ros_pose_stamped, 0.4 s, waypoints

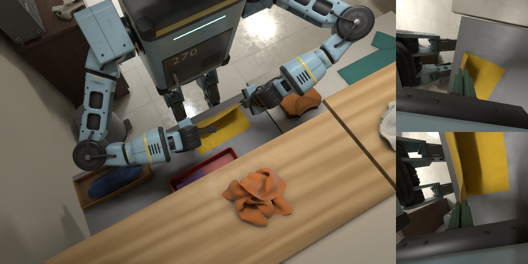R 231 -128 113, -46 17 -87, 88 -1 -47, 2. L 230 131 112, -47 -9 -88, 88 -1 -48, 2. Base. Camera 610 -234 1045, -35 13 -93, 47 88 -6
right_pose: {position: {x: 0.2309, y: -0.1284, z: 0.1128}, orientation: {x: -0.702, y: -0.666, z: 0.114, w: 0.226}}
right_gripper: {position: 0.0020}
left_pose: {position: {x: 0.2297, y: 0.1308, z: 0.1125}, orientation: {x: -0.680, y: -0.690, z: 0.206, w: 0.141}}
left_gripper: {position: 0.0020}
base: {forward: 0.0000, left: 0.0000, turn_left: 0.000}

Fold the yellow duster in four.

right_pose: {position: {x: 0.2586, y: -0.1293, z: 0.0912}, orientation: {x: -0.701, y: -0.664, z: 0.119, w: 0.232}}
right_gripper: {position: 0.0034}
left_pose: {position: {x: 0.2575, y: 0.1306, z: 0.0904}, orientation: {x: -0.678, y: -0.688, z: 0.213, w: 0.146}}
left_gripper: {position: 0.0035}
base: {forward: 0.0001, left: 0.0000, turn_left: 0.000}
